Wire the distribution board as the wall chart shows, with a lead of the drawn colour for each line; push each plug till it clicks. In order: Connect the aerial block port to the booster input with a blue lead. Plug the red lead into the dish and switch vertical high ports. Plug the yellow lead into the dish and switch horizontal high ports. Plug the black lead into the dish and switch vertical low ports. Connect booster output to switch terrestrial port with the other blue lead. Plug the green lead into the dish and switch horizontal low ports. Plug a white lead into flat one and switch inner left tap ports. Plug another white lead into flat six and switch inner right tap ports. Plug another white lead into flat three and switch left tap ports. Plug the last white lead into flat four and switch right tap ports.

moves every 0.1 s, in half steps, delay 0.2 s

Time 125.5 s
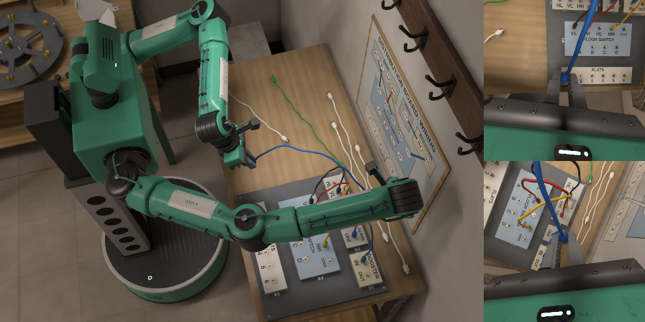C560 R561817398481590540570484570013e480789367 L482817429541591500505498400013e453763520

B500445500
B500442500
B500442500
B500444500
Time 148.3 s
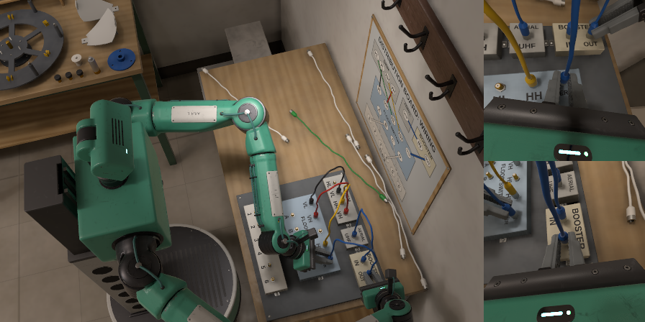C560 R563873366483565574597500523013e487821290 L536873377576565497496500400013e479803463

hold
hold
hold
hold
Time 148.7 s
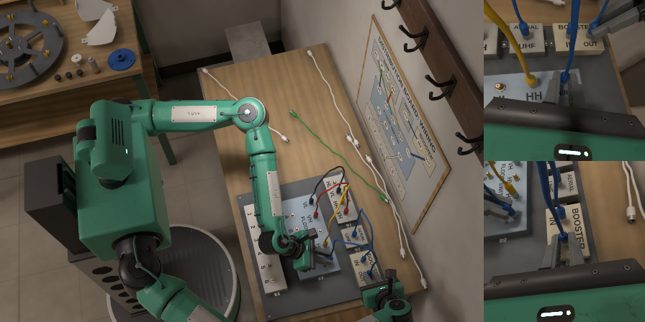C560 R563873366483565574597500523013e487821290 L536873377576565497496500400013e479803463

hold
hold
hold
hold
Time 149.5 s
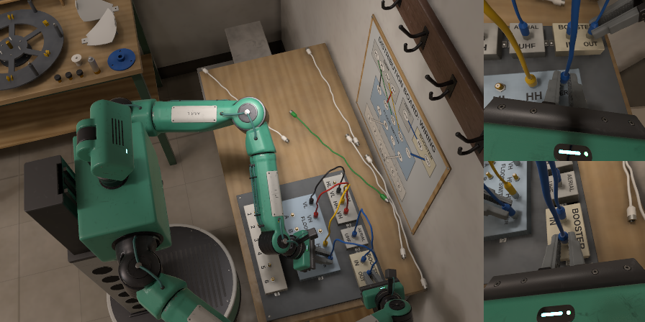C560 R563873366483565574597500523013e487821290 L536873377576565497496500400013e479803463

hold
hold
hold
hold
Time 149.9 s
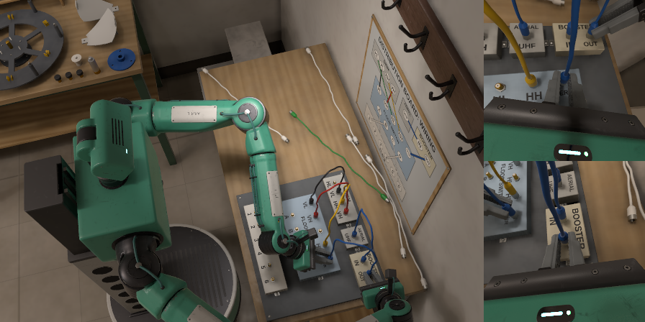C560 R563873366483565574597500523013e487821290 L536873377576565497496500400013e479803463

hold
hold
hold
hold
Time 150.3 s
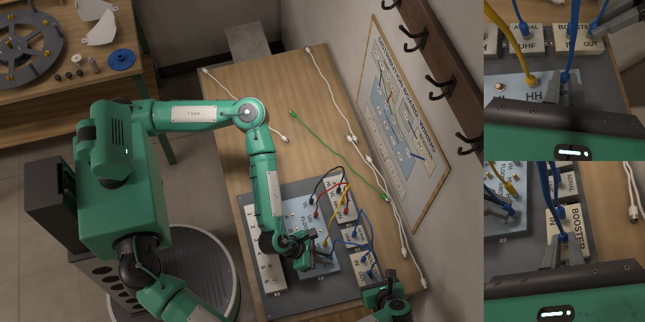C560 R563873366483565574597500523013e487821290 L536873377576565497496500400013e479803463

hold
hold
hold
hold
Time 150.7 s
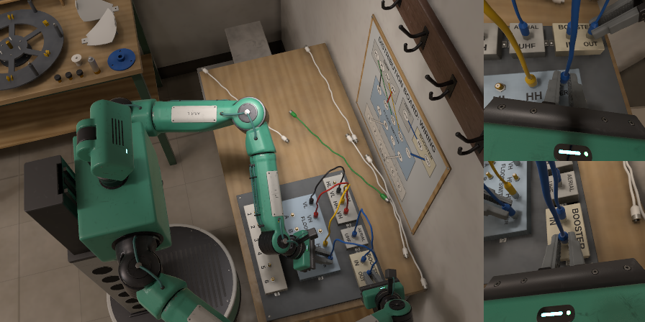C560 R563873366483565574597500523013e487821290 L536873377576565497496500400013e479803463

hold
hold
hold
hold
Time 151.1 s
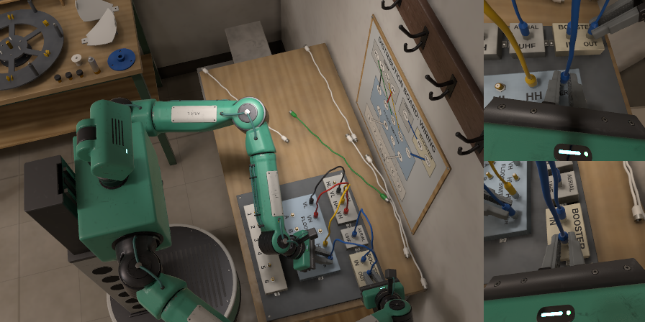C560 R563873366483565574597500523013e487821290 L536873377576565497496500400013e479803463

hold
hold
hold
hold
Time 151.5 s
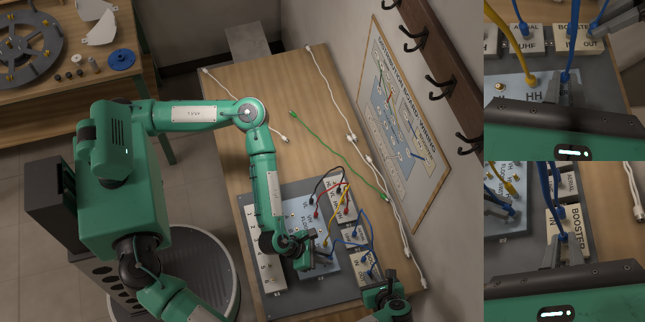C560 R563873366483565574597500523013e487821290 L536873377576565497496500400013e479803463

hold
hold
hold
hold
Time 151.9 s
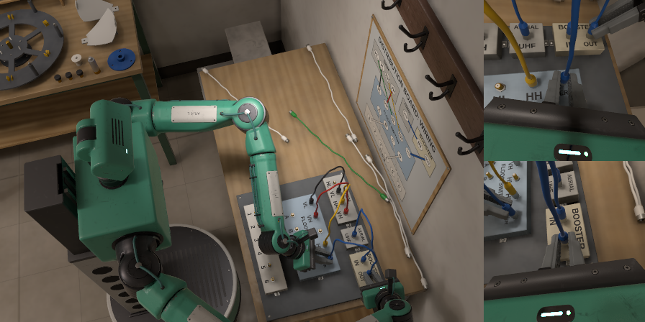C560 R563873366483565574597500523013e487821290 L536873377576565497496500400013e479803463

hold
hold
hold
hold
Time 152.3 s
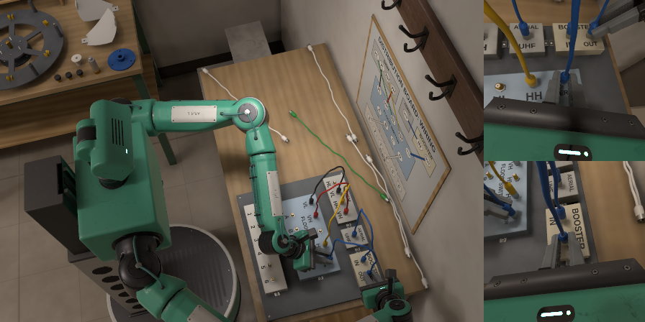C560 R563873366483565574597500523013e487821290 L536873377576565497496500400013e479803463

hold
hold
hold
hold
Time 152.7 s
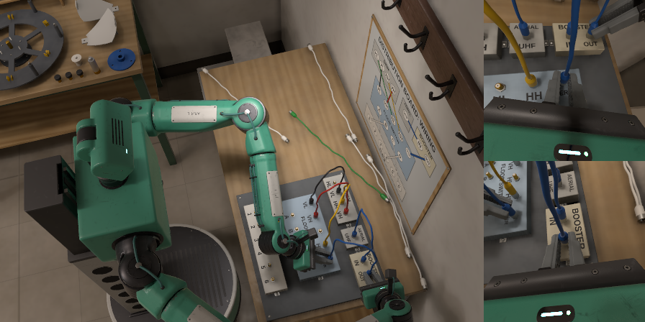C560 R563873366483565574597500523013e487821290 L536873377576565497496500400013e479803463

hold
hold
hold
hold
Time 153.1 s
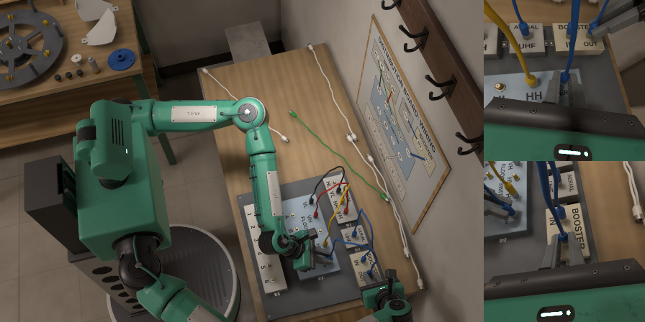C560 R563873366483565574597500523013e487821290 L536873377576565497496500400013e479803463

hold
hold
hold
hold
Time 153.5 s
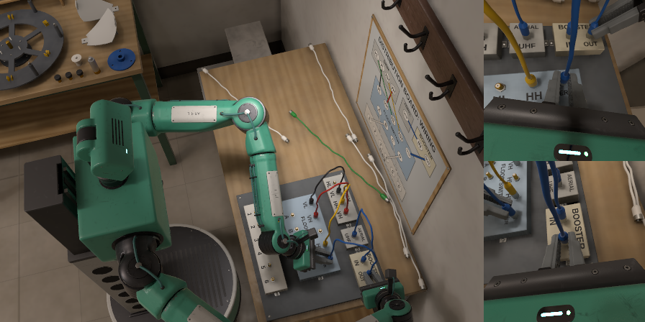C560 R563873366483565574597500523013e487821290 L536873377576565497496500400013e479803463

hold
hold
hold
hold
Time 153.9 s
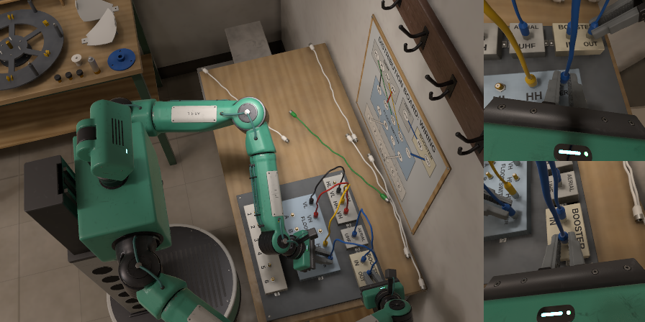C560 R563873366483565574597500523013e487821290 L536873377576565497496500400013e479803463

hold
hold
hold
hold
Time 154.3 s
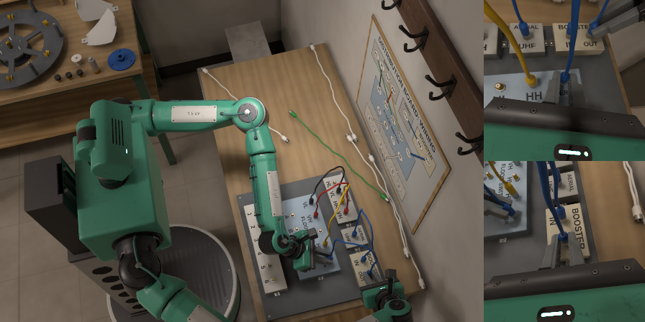C560 R563873366483565574597500523013e487821290 L536873377576565497496500400013e479803463

hold
hold
hold
hold
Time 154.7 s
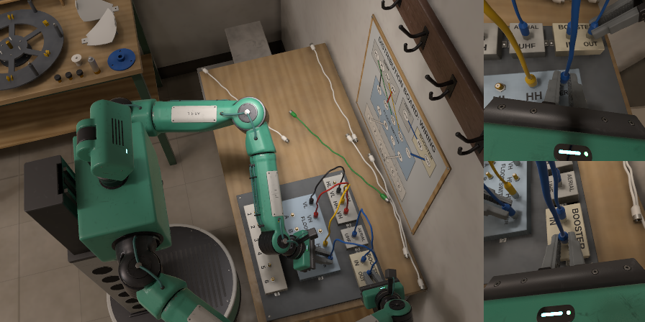C560 R563873366483565574597500523013e487821290 L536873377576565497496500400013e479803463

hold
R498498502500500500500
hold
hold
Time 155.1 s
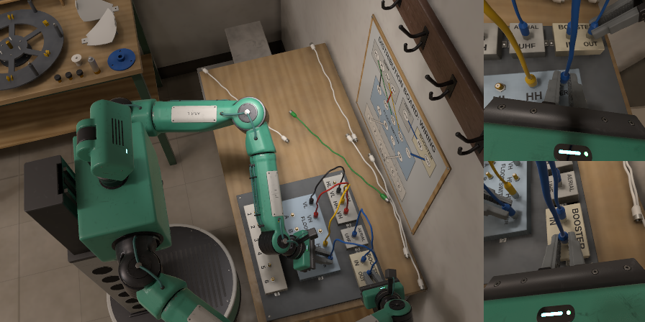C560 R563873366483565574597500523013e487821290 L536873377576565497496500400013e479803463

hold
hold
hold
hold
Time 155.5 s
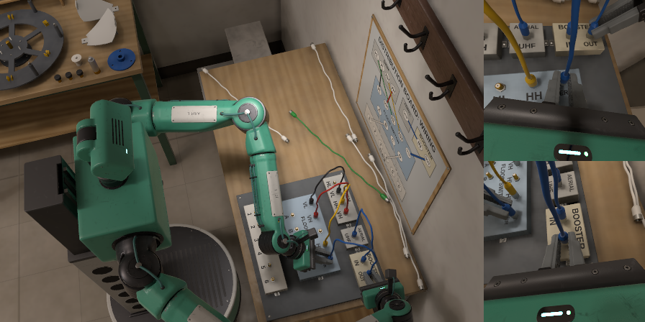C560 R563873366483565574597500523013e487821290 L536873377576565497496500400013e479803463

hold
hold
R498498502500500500519 L498500500500500502519
hold
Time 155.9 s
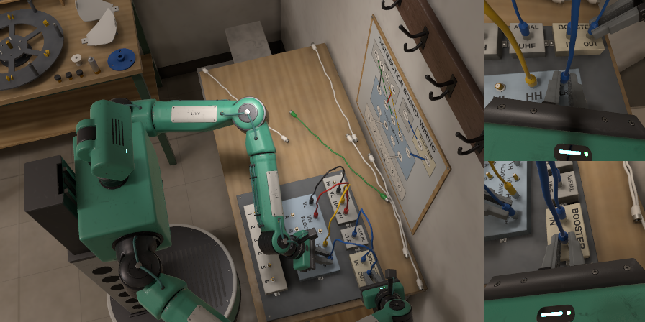C560 R563873366483565574597500523013e487821290 L536873377576565497496500400013e479803463

hold
hold
R499490496 L489488502
R501478482498502500500 L475476502
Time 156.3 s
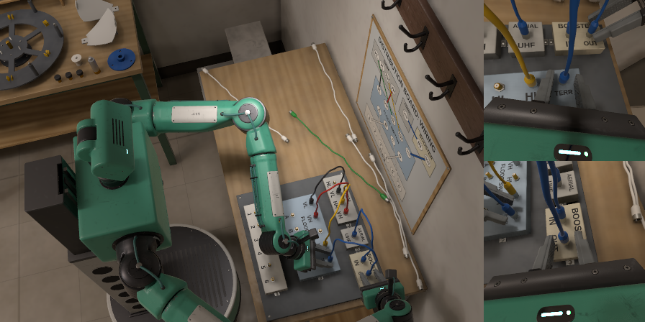C560 R563873366483565574597500523032e487821290 L536873376575566497496500400032e479803463

R503464466 L461460504
R505450456 L449446504
R508440451 L444436507e494454513
R507430455498498498500 L449428514502502502500e491446517
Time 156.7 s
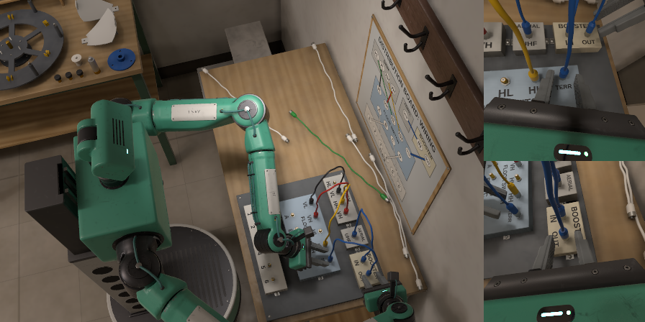C560 R564869362483566574598500522032e486819288 L531868377575566497496500400032e479800465

R505422468494498497500 L462420522503504507500e490446527
R500414488490500496500 L478414535506504511500
R495408503486498496500e503454507 L491412545510506516500
R494406513485498495500e508448513 L497416554511508518500
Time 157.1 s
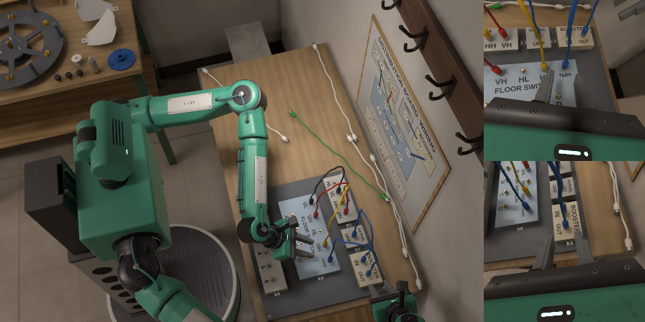C560 R566854352484567572597499523032e485813286 L521853379574568497495501400032e477788470

R493410519481498495500e507448517 L498424564511510522500
R490416523477498492500e513448522 L498432573512512524500
R490426525473496492500 L500438577514514527500
R490444525471496491500 L497448579516514529500
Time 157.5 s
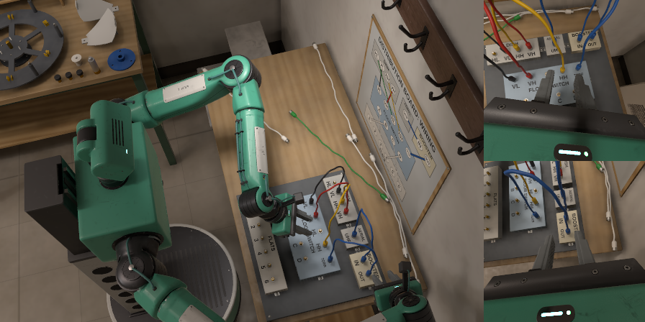C560 R565835353486576563597499524032e485802287 L520835391563577498488507401032e473777483

R490460527469498489500 L499460581516514527500
R490474525469498489500 L497470579516514527500
R488482526469496489500 L497478579516512527500
R488486526469496491500 L497484581516512527500e489500533
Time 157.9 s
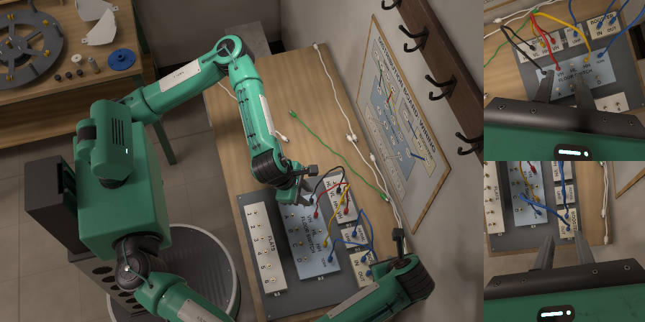C560 R563822359491589545596497526032e487792292 L520823408546589501474514404032e469773497

R490488527469496491500e512464536 L497488583516514529500e489500531
R490490527469496489500e510464536 L497488583516514529500
R488490524469498489500 L497488581516514527500
R488492524469498491500 L497488581516514527500
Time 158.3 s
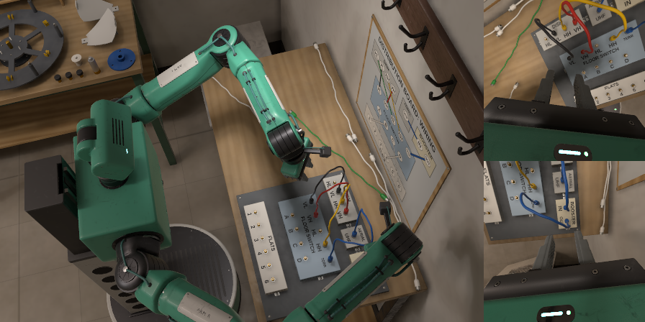C560 R561819364497597522595496530032e489784298 L520819426526596508461518410032e466773505

R490492527469496491500 L497492581516512527500e490494515
R490494527469496489500 L497496583516512527500e482472509
R490494525471496489500 L495496578514512525500e482462501
R490496523475496492500 L495496570513512522500e483462495
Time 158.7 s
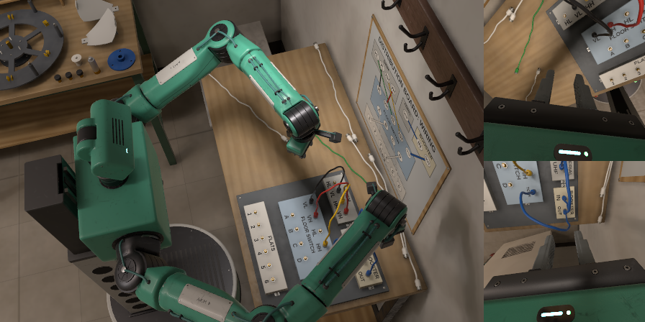C560 R560818370504600499594496533032e490777306 L520818444507598517447518417032e463773510

R491496517483498495500 L498496550509508518500e489472490
R495498507492500497500 L498496524505504509500
hold
R498498498500500500500
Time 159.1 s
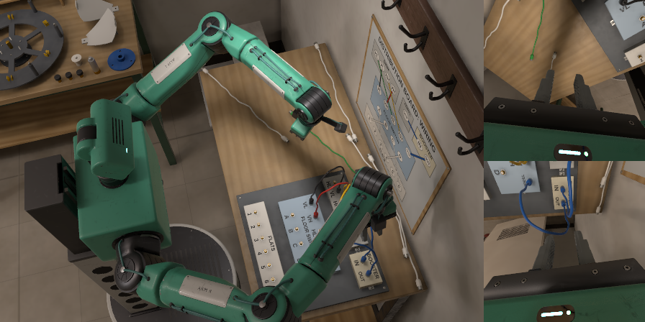C560 R558817374511597480593497536032e492773313 L520817459492596526438515423032e459765511

hold
hold
hold
R495498503 L498500502
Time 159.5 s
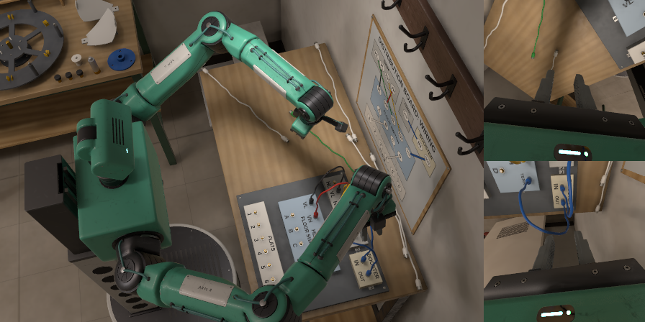C560 R558817374511597480593497536032e492772314 L519817459491596527437515424032e459764510

hold
hold
hold
hold
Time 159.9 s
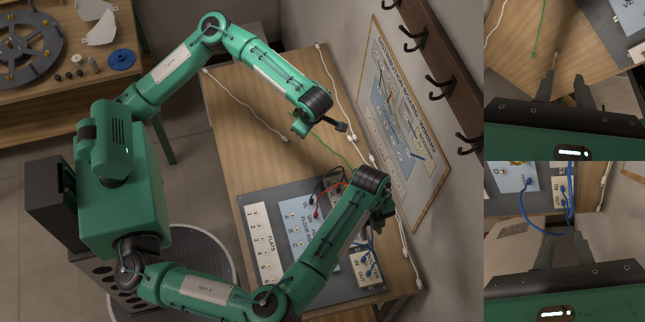C560 R558817375511597480593497536032e492772314 L520817459491596527437515424032e459764511

hold
B500506500
B500517500
B501529500
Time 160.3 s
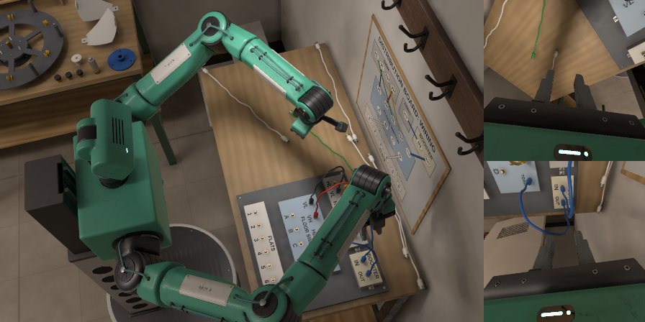C560 R558817375511597480593497536032e492772314 L520817459491596527437515424032e459764511

B501540500
R496496510 B501549500
L495500503 B501556500
B501560500
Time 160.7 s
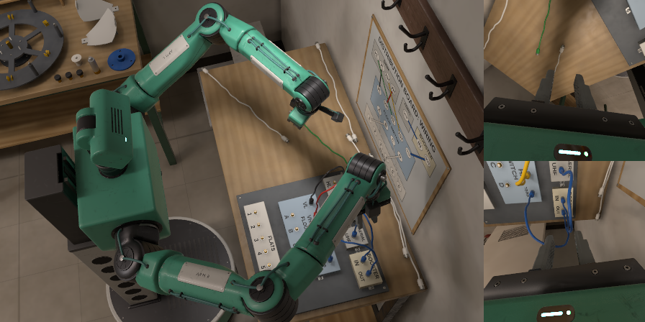C560 R556817386511597480593497536032e490772326 L517817470491596527437516424032e456764523

B502562500
B502562501
B501561501
B501556500
